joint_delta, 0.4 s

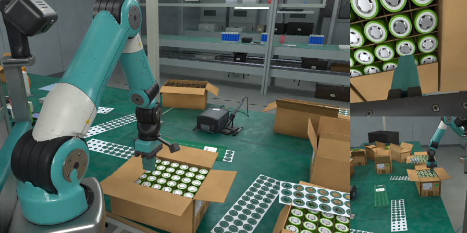R joints -50 39 122 0 22 90, 470 184 189, -4 -5 -100, -64 -76 6, 0. Torso joints 762. Camera 317 -630 692, 26 89 -37, 96 -28 0

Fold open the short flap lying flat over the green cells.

R497566437499464503501
